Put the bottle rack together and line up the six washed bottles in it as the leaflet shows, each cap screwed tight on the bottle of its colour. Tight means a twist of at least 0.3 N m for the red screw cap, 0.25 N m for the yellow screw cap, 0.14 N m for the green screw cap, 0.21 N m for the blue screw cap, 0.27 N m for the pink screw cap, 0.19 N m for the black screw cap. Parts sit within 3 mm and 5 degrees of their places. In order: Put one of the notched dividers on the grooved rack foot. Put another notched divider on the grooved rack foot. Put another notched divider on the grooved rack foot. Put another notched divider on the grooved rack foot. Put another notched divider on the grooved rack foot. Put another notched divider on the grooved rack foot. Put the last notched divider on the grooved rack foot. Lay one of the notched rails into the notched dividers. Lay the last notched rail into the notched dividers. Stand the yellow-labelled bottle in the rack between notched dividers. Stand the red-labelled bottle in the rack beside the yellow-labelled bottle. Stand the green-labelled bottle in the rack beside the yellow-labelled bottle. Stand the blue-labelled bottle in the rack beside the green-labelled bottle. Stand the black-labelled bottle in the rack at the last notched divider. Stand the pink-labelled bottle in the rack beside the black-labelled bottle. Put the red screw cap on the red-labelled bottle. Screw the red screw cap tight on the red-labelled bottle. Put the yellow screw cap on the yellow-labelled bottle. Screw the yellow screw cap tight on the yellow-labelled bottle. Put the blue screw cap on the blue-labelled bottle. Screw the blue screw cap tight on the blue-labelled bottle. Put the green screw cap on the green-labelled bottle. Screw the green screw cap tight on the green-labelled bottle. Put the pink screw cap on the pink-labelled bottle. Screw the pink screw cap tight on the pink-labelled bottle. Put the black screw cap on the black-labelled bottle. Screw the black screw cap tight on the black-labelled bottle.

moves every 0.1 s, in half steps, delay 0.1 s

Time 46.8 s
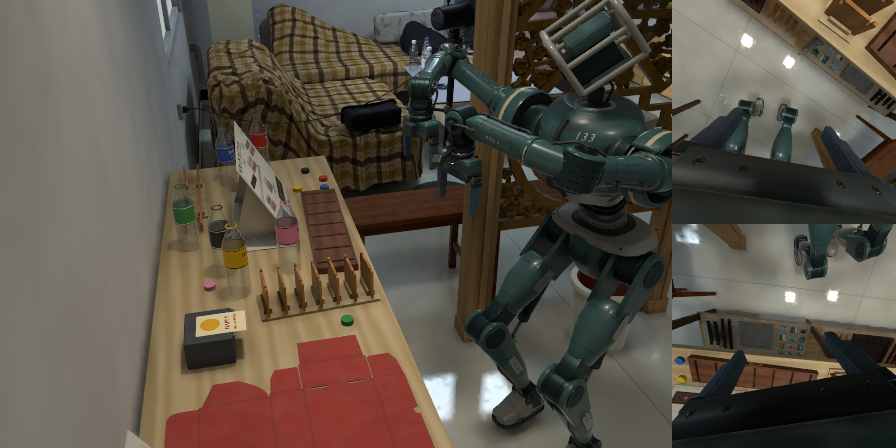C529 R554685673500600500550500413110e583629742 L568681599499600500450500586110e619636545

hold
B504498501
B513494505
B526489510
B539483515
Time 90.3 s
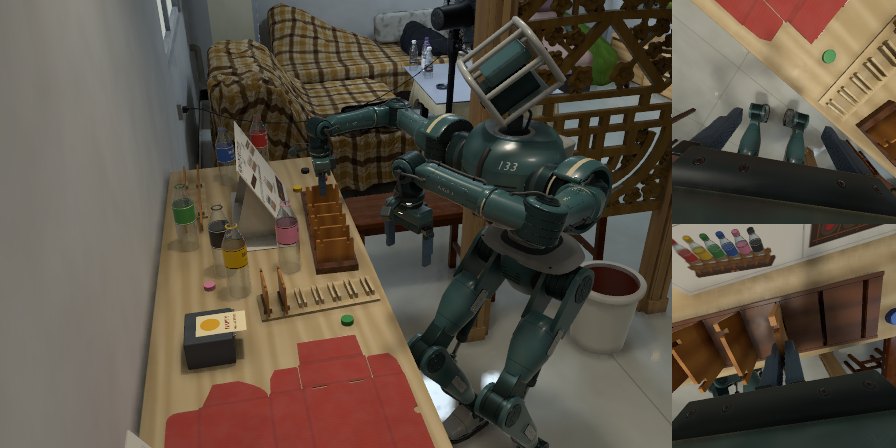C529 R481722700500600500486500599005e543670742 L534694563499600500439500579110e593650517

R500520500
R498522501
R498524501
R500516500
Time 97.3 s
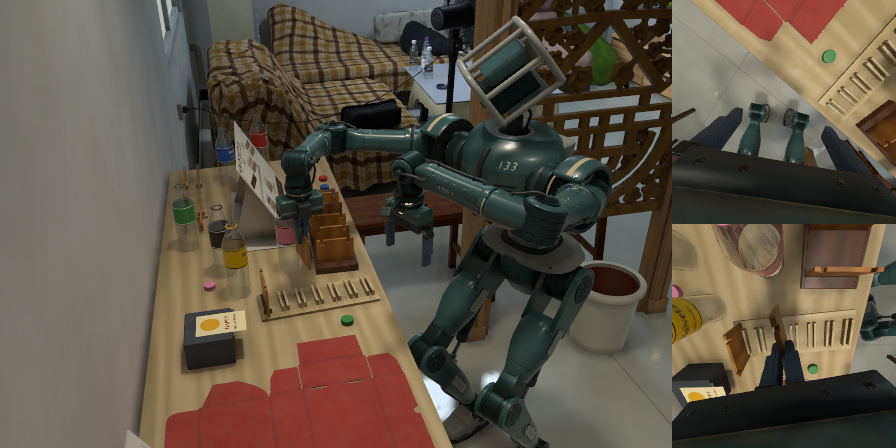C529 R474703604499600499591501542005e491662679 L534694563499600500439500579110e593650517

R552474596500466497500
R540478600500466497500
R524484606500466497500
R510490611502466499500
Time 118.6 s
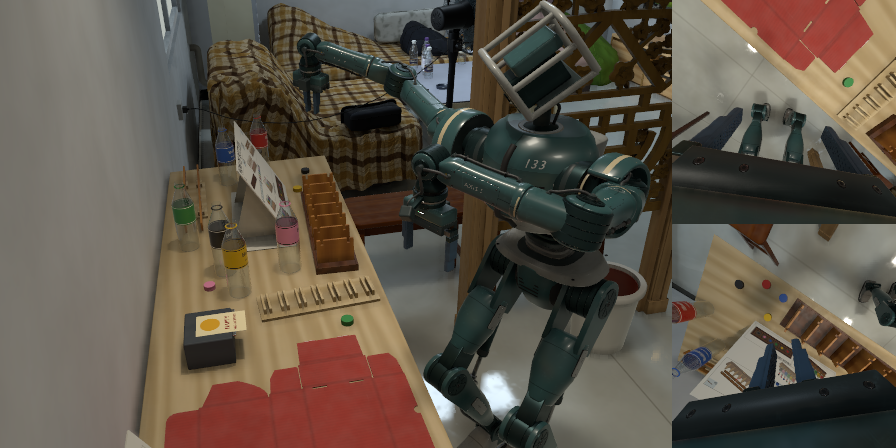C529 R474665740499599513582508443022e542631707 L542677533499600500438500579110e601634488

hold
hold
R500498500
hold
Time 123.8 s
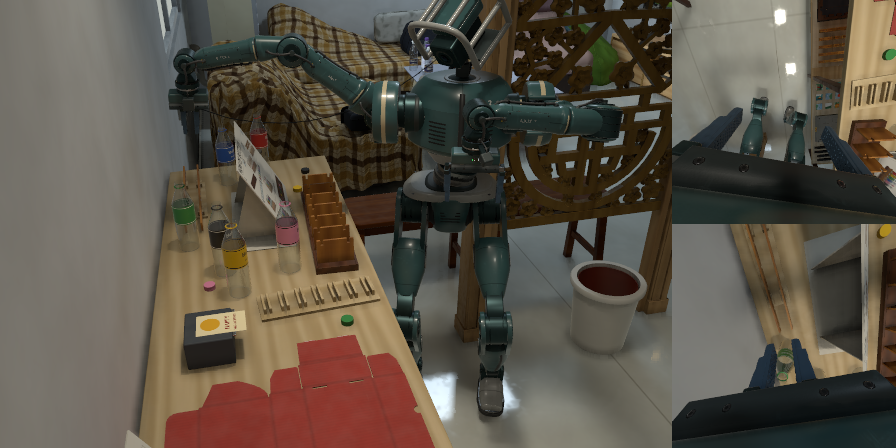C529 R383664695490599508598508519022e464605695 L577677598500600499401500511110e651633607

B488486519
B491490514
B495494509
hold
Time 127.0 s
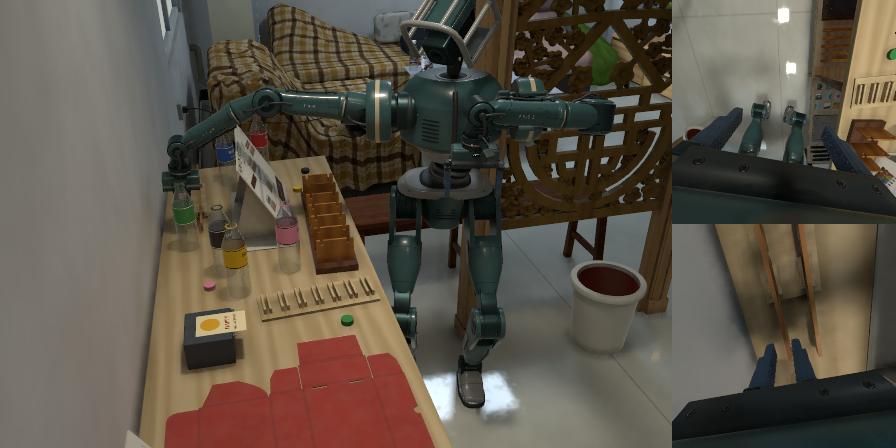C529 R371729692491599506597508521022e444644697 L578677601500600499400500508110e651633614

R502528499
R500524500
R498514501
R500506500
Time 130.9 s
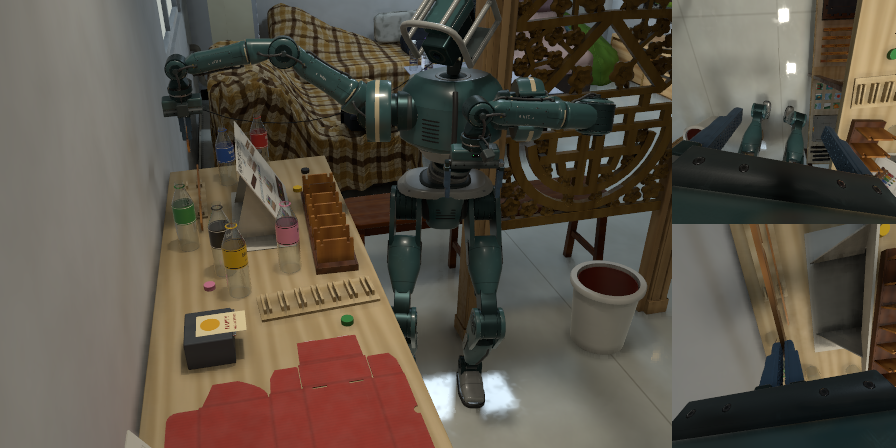C529 R385664694497600507598501521005e461604697 L578677601500600499400500508110e651633614

R510480502
R503494500502500499500
hold
hold
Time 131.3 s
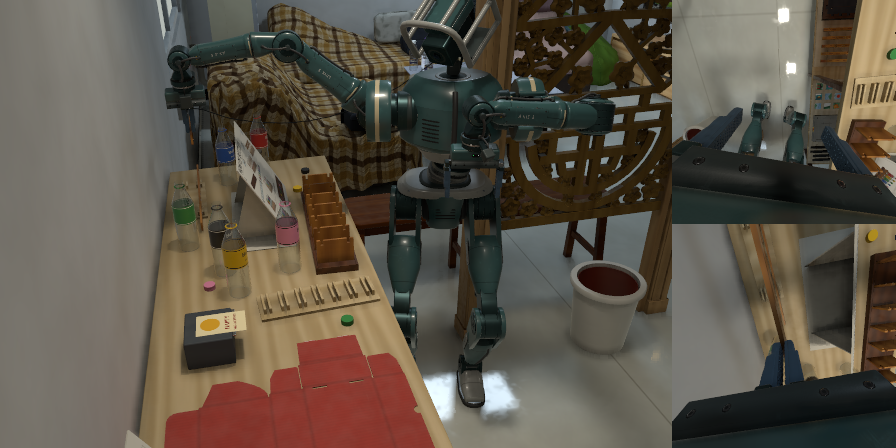C529 R386662694498600508598500521005e462603698 L578677601500600499400500508110e651633614

B501501500
B502504500
B504508500
B507513499
B509517499
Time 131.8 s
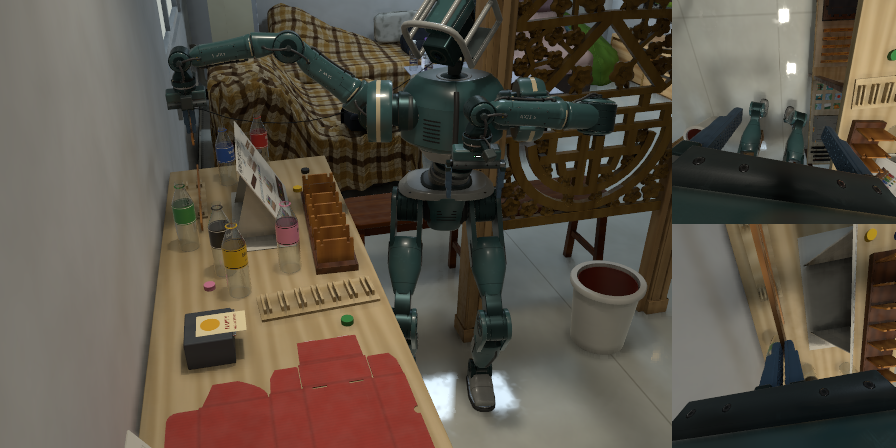C529 R388662693498600508598500521005e465603696 L580677600500600499400500508110e654633612

R502498499 B511521499
B513525499
B515528499
B516531499
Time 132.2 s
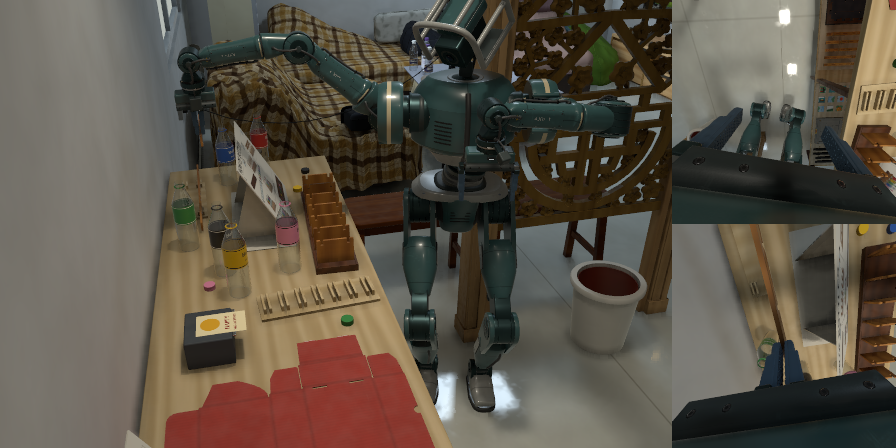C529 R398662687498600508598500521005e474603690 L590677593500600499400500508110e663633606

B517533498
B518535498
B519537498
B520538499
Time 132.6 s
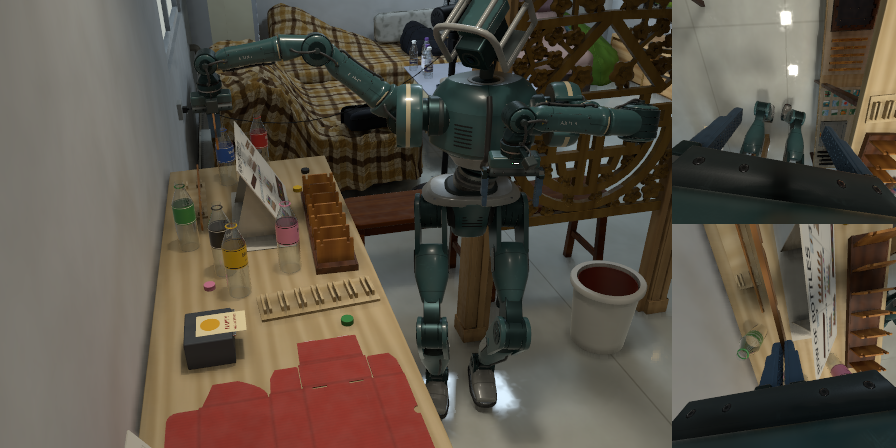C529 R410662680498600508598500520005e488603682 L601677586500600499400500508110e676633597

B521539498
B521539498
B520539498
B520538499
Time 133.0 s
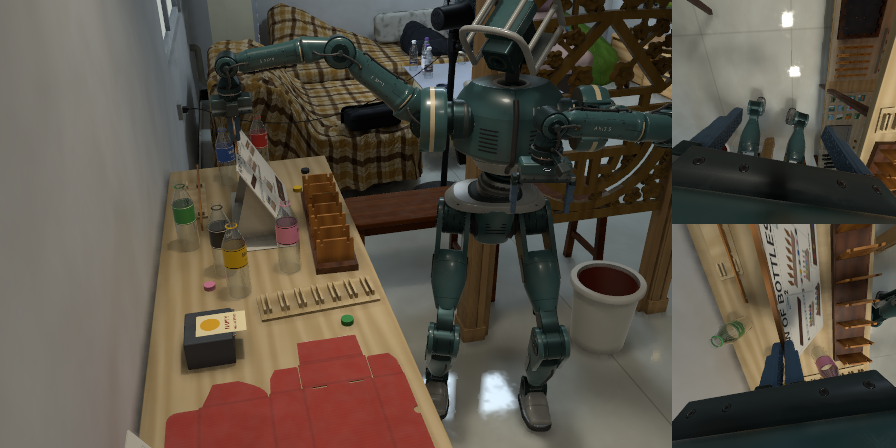C529 R428662670498600508598500520005e504603672 L618677574500600500400500509110e692633586

B519536498
B518534498
B517532499
B516530499
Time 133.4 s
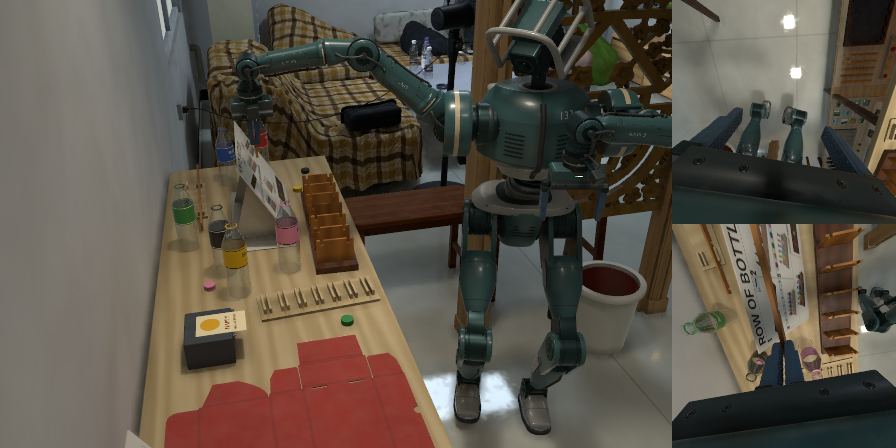C529 R442662661498600508598500519005e518603664 L632677565500600499400500509110e705633577

B514527499
B512523499
B510519499
B508516499
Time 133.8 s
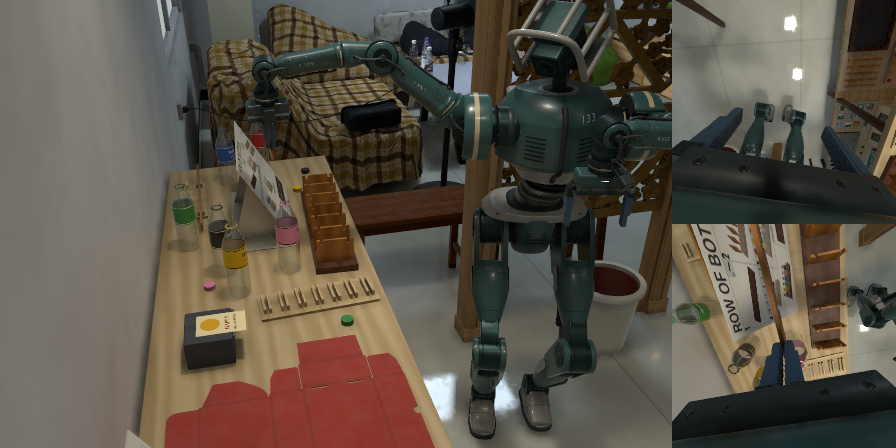C529 R451662656498600508598500519005e527603658 L640677559500600500400500510110e714633570

B506512499
B504507500
hold
hold
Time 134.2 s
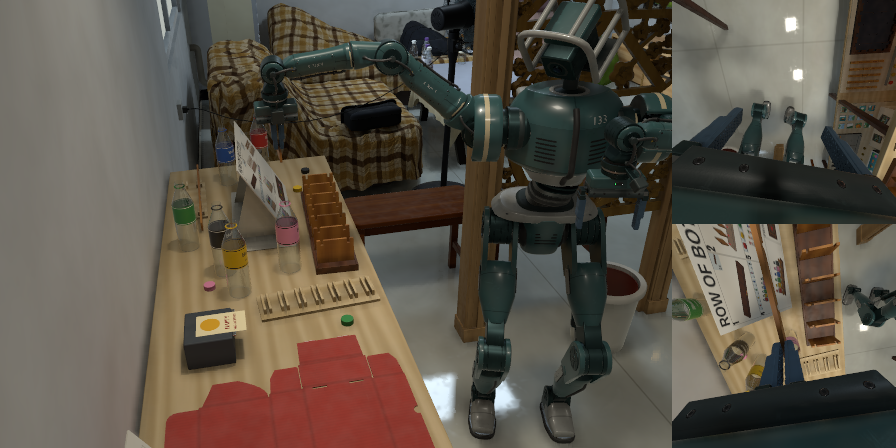C529 R455661654498600508598501519005e531603656 L644677556500600500400500510110e718633568

hold
hold
hold
hold
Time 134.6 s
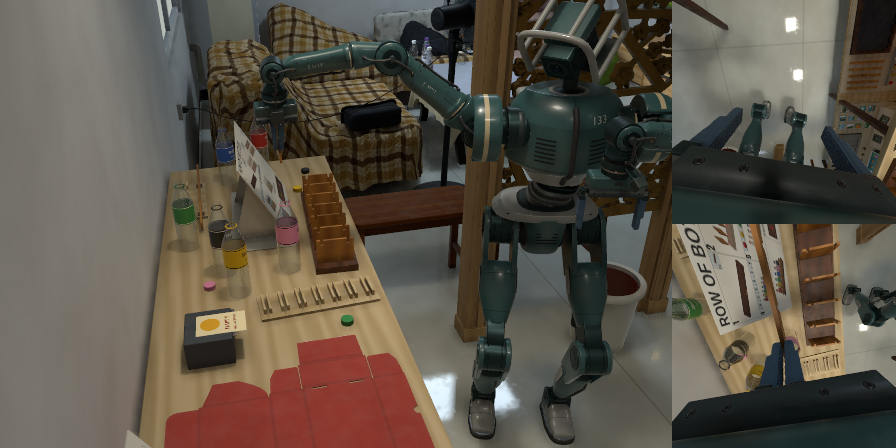C529 R455662654498600508598500519005e530603656 L644677556500600499400500510110e717633568

R502502499
R513512494
R528524486503502500500
R547540478503504500500
R564554470503506500500
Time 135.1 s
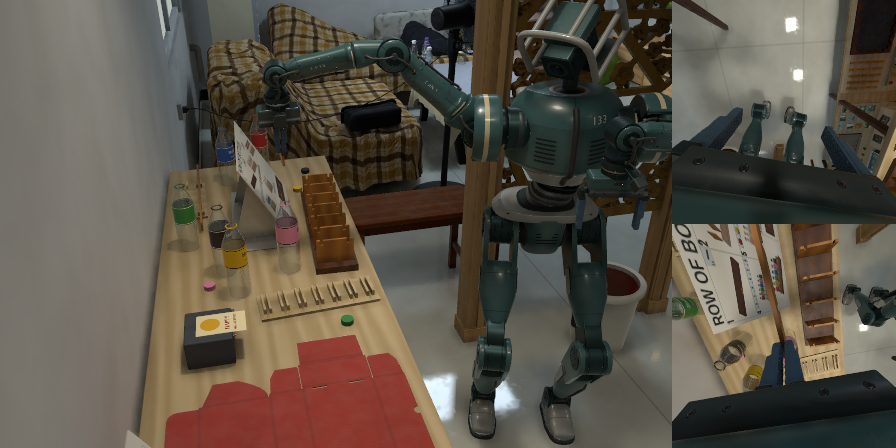C529 R458665652498600509598500518005e534598655 L644677557500600499400500510110e717633568

R572564467504506502500
R572570464506506500500
R565576459504504499500
R554582455
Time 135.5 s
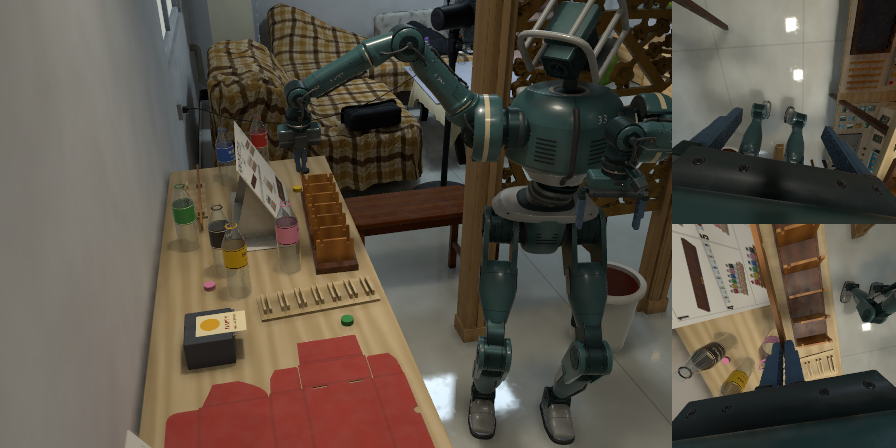C529 R475682643498599512599500513005e541592649 L644677556500600499400500510110e717633568

R539588453500502500500
R529592454
R517588464
R507578478
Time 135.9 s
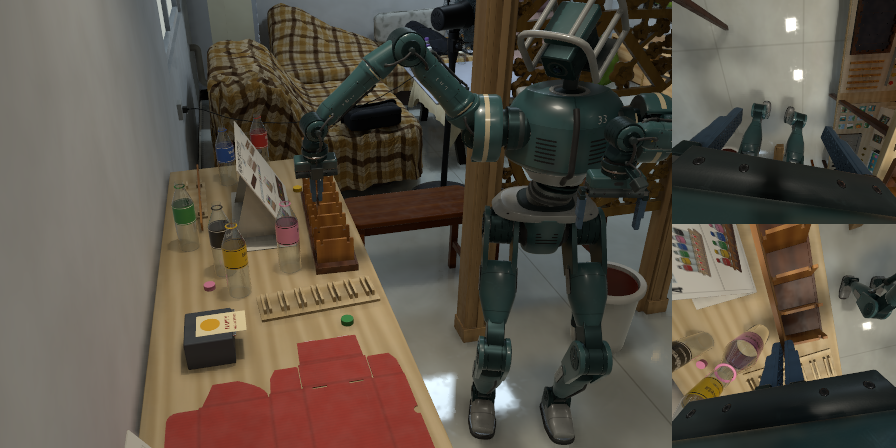C529 R481698635498599512599500512005e537597642 L644677556500600499400500510110e717633568

R499560490
R497544497
R499522498
hold
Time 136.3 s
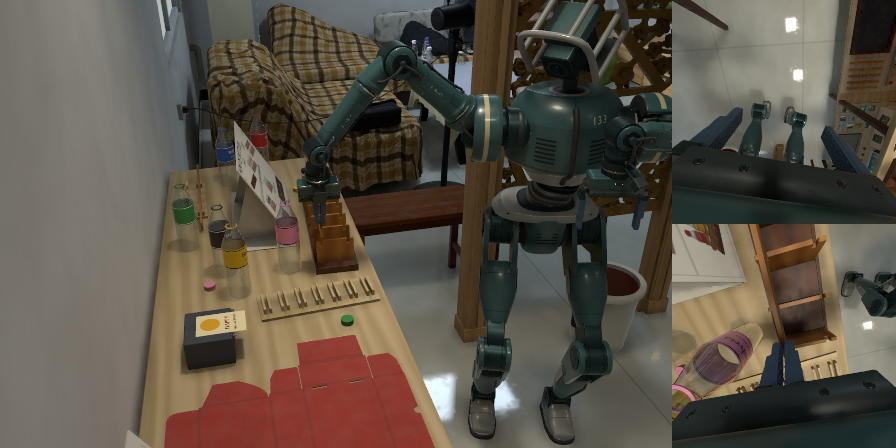C529 R481710633498599511599500513005e533602640 L644677556500600499400500510110e717633568

R500498500
hold
R498502501
R498508501
R498516501501498502500
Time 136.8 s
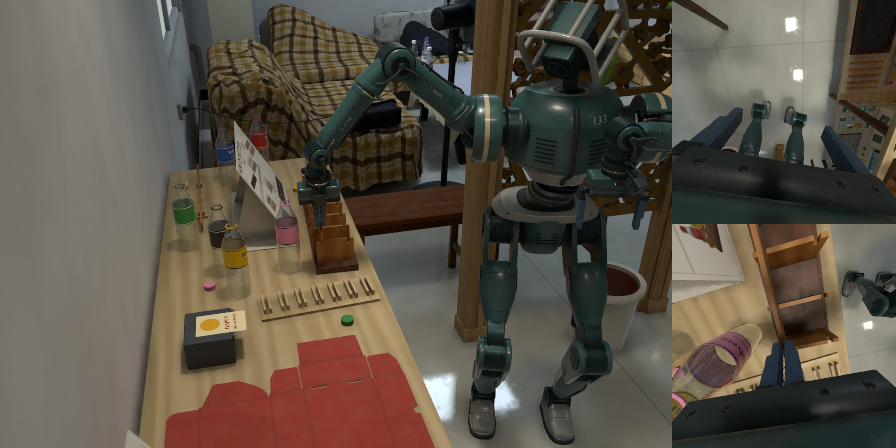C529 R481711633498599511599500513005e532602640 L644677556500600499400500510110e717633568

R497522500
R500524500
R500522500
R500518500
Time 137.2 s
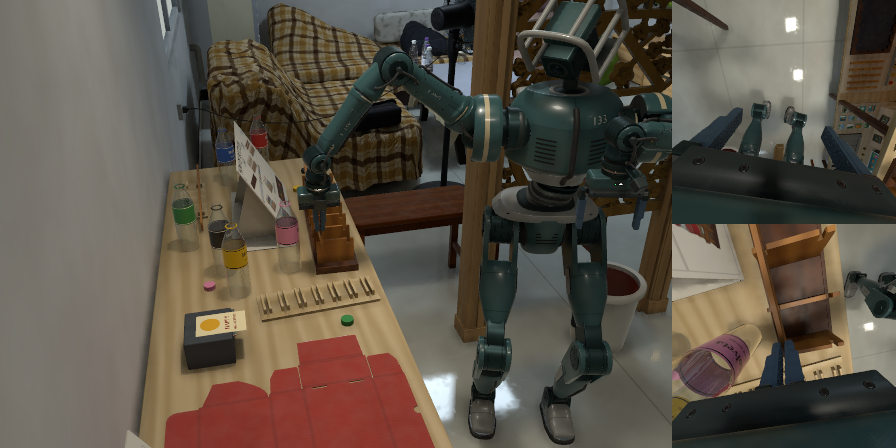C529 R481715633497599512599501513005e531605639 L644677556500600499400500510110e717633568

R500514500
R500514500
R500512500
R498510501500500500500
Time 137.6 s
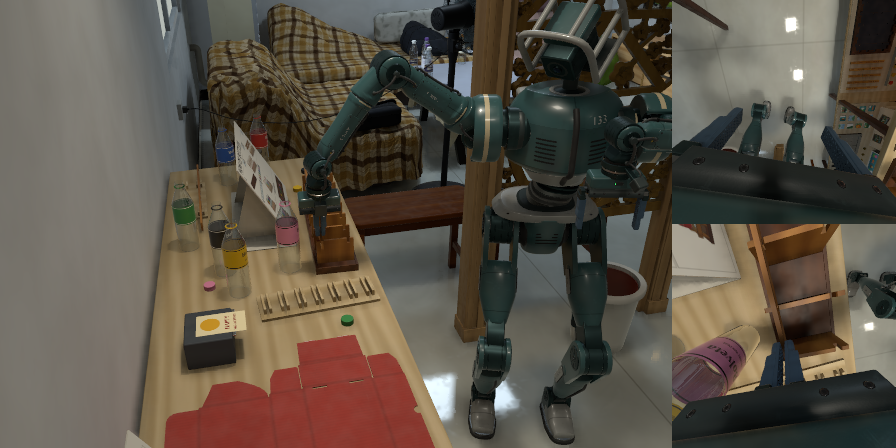C529 R481719633498599512599501513005e529607638 L644677556500600499400500510110e717633568

R498508501497500500500
R500508500
R500508500497500500500
R500506500
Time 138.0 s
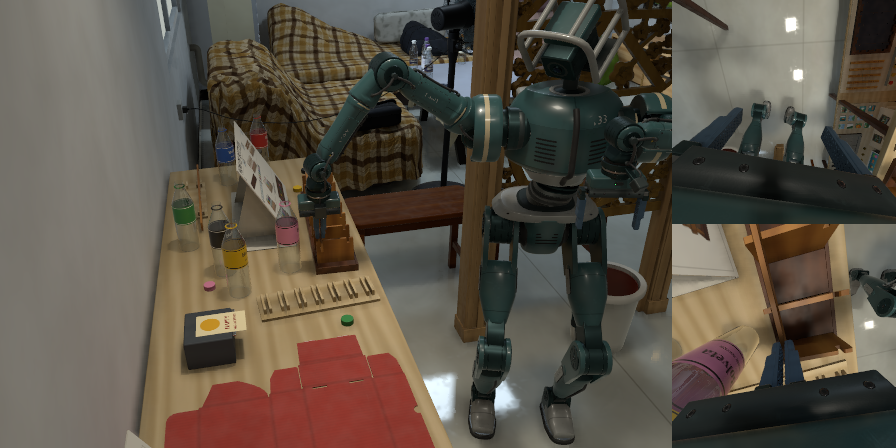C529 R481720633498600510599501513005e528608639 L644677557500600499400500510110e717633568

hold
R500506500500500500500
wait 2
R500506500499500498517
hold
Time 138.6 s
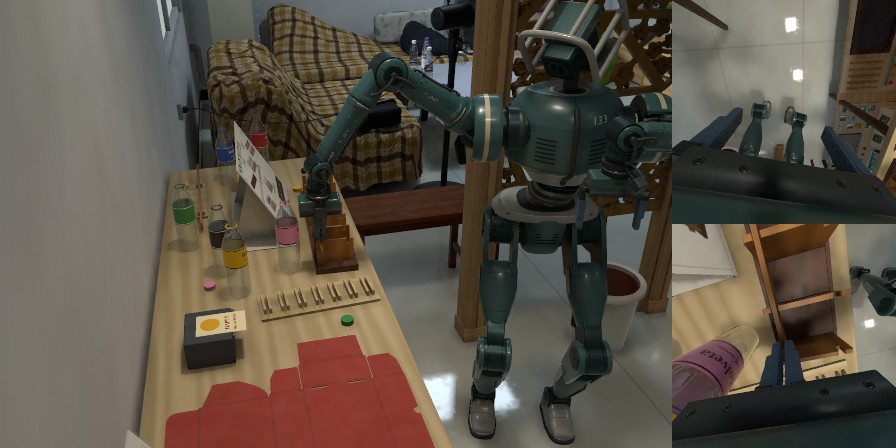C529 R481720632498600509599501513007e528608640 L644677557500600499400500510110e717633568

R498504501500500500500
hold
hold
hold
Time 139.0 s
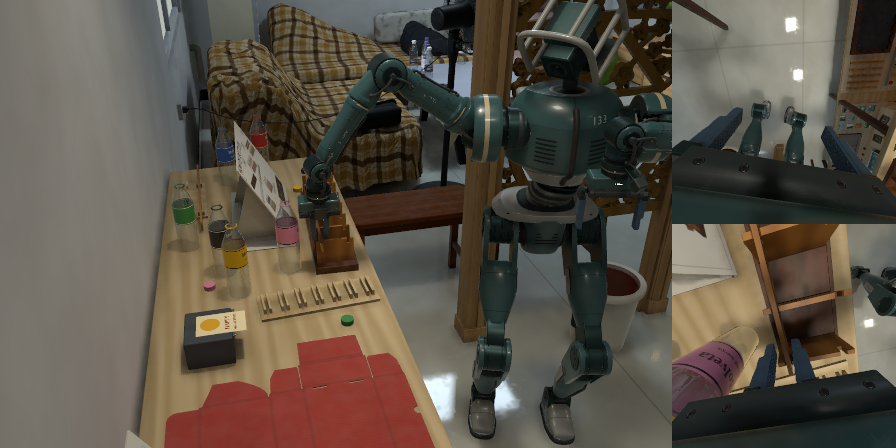C529 R481721633498600509599501513022e528608640 L644677556500600500400500510110e717633568

R500492500
R500476500
R500452500
R502428499
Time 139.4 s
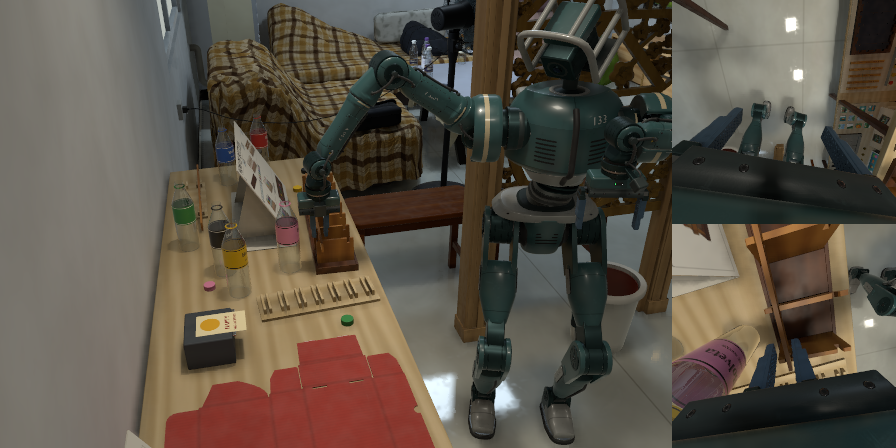C529 R481716633498600509599501513022e530605641 L644677556500600499400500510110e717633568

R500410503
R496402511
R489404523
R482408534
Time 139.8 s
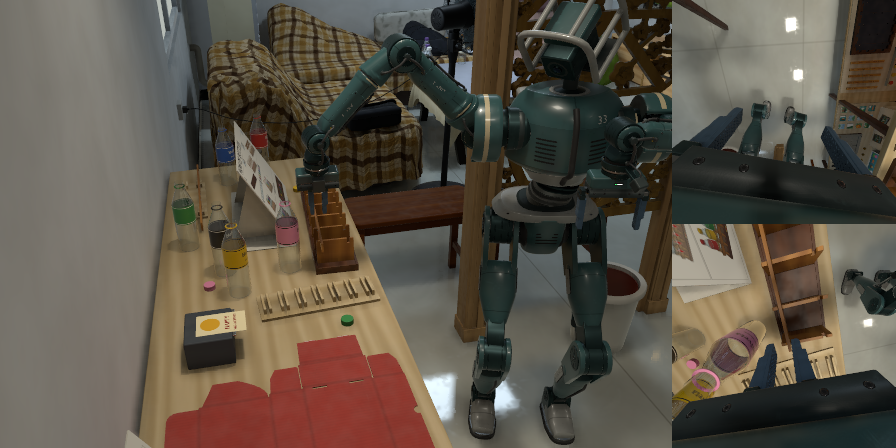C529 R480696635498600509599501513022e538595644 L644677556500600500400500510110e717633568

R472414541500498500500
R460418540500496500500
R448424535498494501500
R436430530497492503500
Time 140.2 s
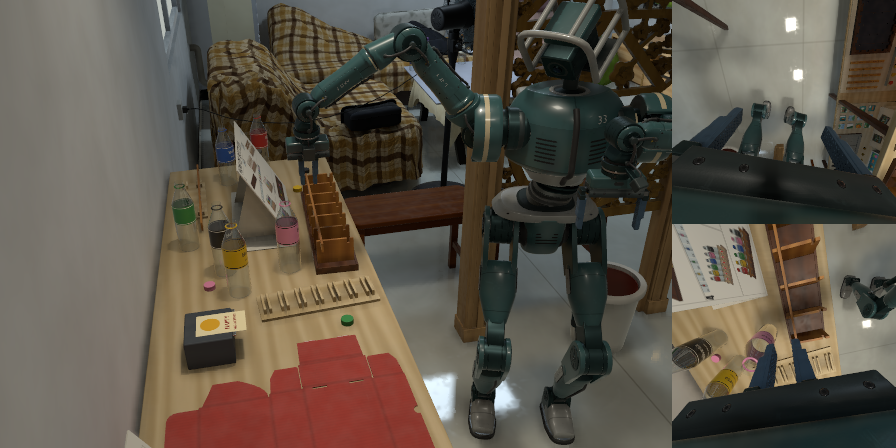C529 R470677644497600507599502516022e541593651 L644677556500600500400500510110e717633568

R429438525497492503500
R428444521497492503500
R439456516497492503500
R457468511498494501500
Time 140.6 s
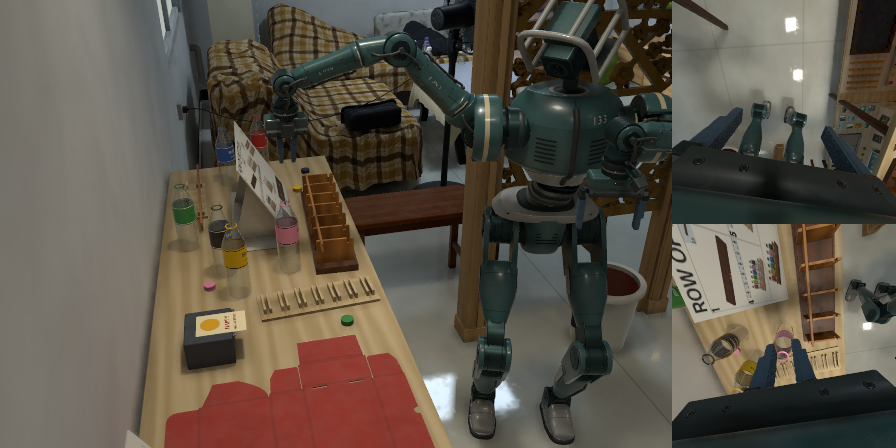C529 R457667648495600505598504521022e534599655 L644677556500600499400500510110e718633568

R476482505
R489492502
hold
hold
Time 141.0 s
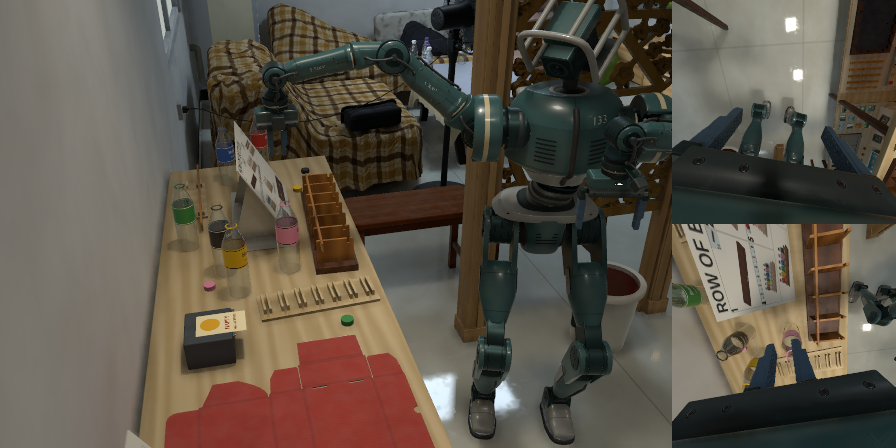C529 R454664649495600505597504522022e531602655 L644677556500600499400500510110e718633568

hold
B499499500
B498496500
B496492500
B494487500
B491483500
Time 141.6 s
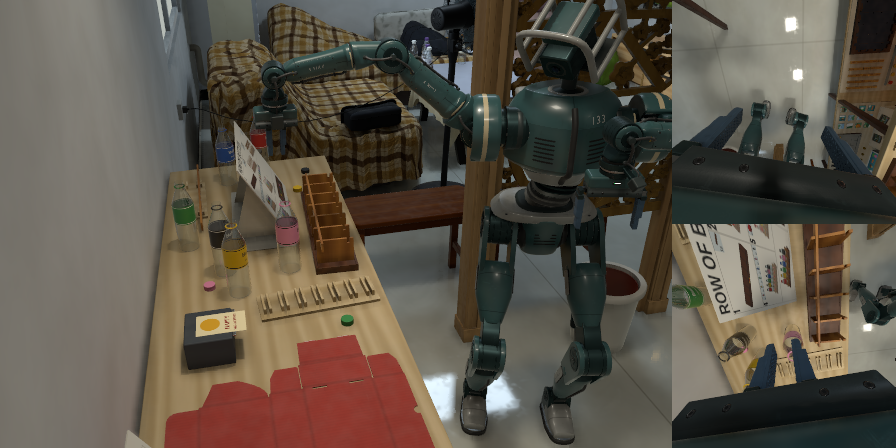C529 R452664650495600505597504522022e528602656 L642677558500600500400500510110e715633570

B489479499
B487476499
B486472499
R500502500 B485469500
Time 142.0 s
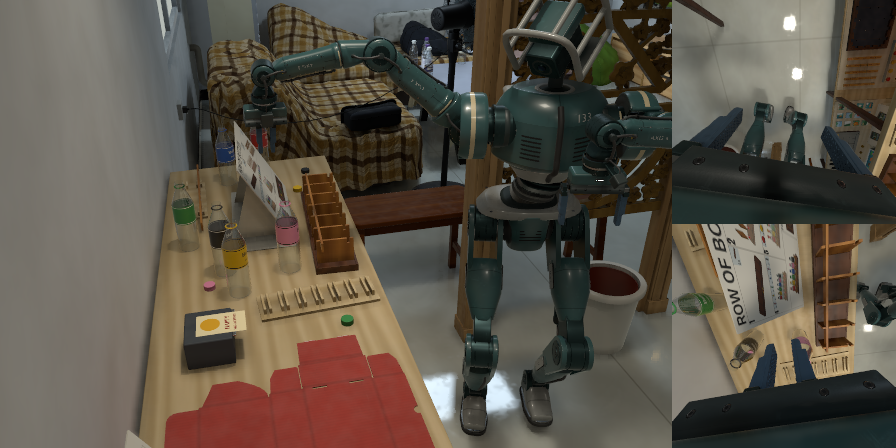C529 R444664656495600505597504522022e519602663 L633677564500600500401500510110e705633576

B483467500
B482465499
B481463499
B480462499
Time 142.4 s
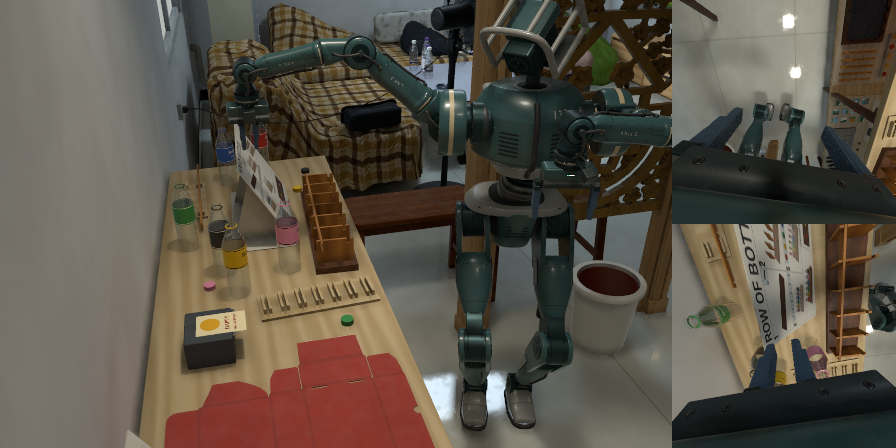C529 R428664667495600505597504522022e505602672 L618677574500600499401500510110e691633585

B480461499
B480461499
B480461500
B480462500
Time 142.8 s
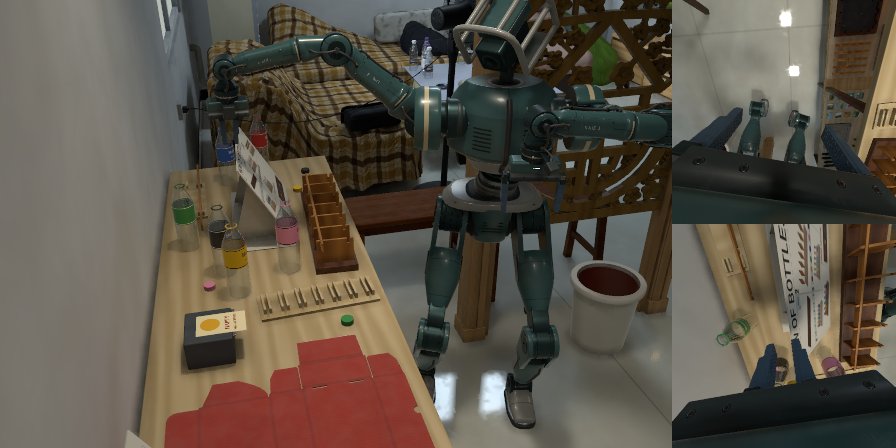C529 R415664676495600505598504522022e490602683 L604677583500600499401500510110e675633595

B481463499
B482465499
B484468499
B485470499
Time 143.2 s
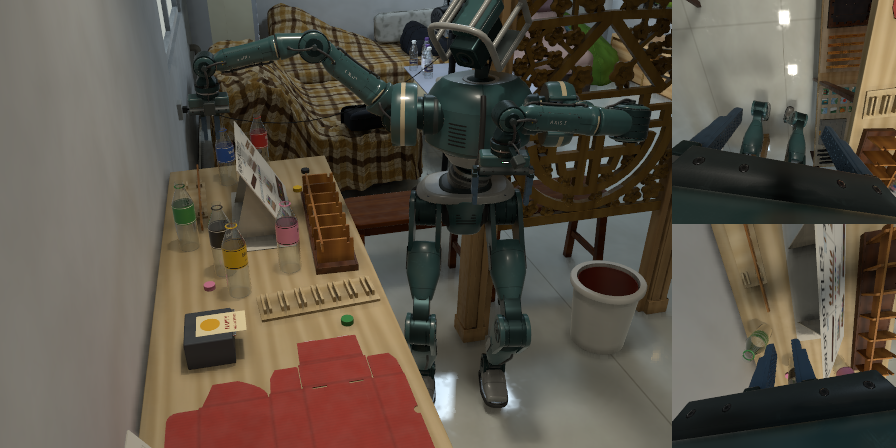C529 R400664686495600505598504522022e476602692 L589677592500600499401500511110e661633604

B486473499
B488476500
B490481500
B492485500
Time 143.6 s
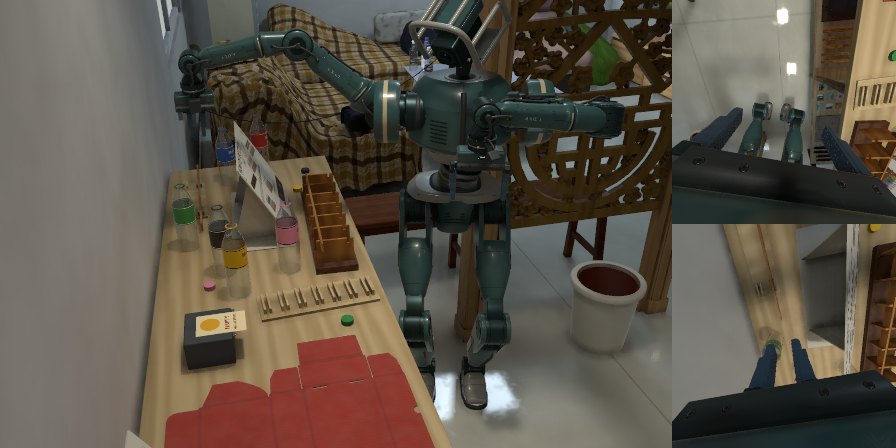C529 R389664694495600505598504521022e466602699 L578677600500600499401500511110e651633610

B494489500
B496492500
hold
hold
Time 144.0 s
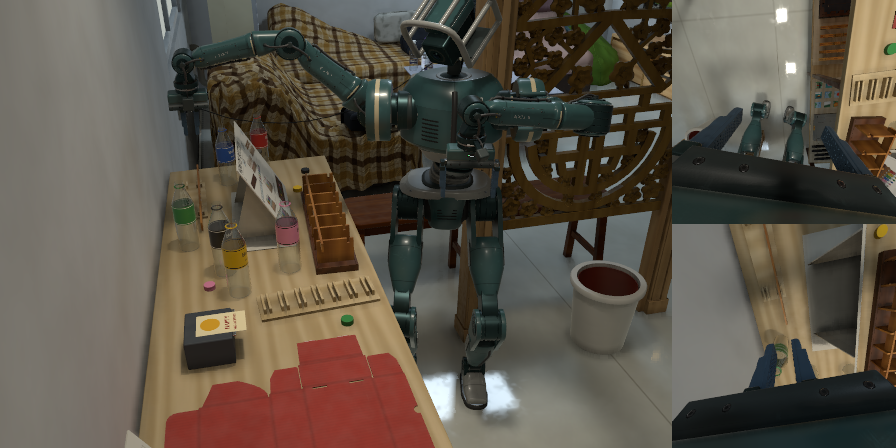C529 R386664696495600505598504521022e463602701 L575677602500600499401500511110e648633613

hold
hold
hold
R497518500
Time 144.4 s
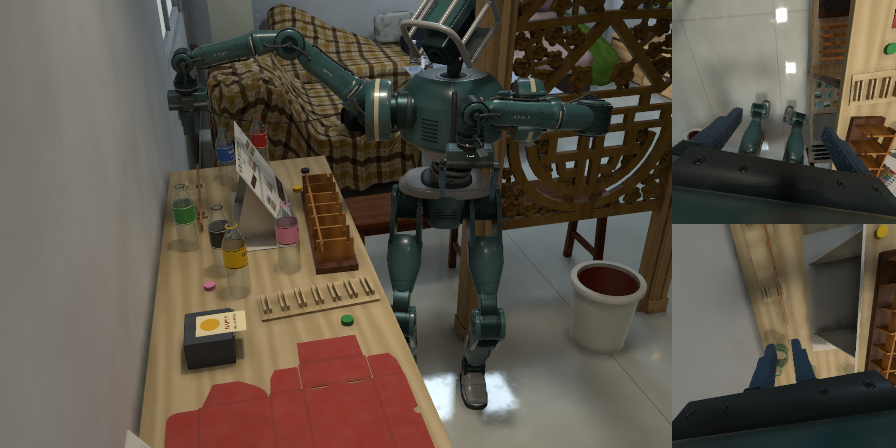C529 R386664696495600505598504521022e463602701 L575677602500600499401500511110e648633612

R496536498500500497500
R492564497
R487584498500502497500
R490598498502502496500
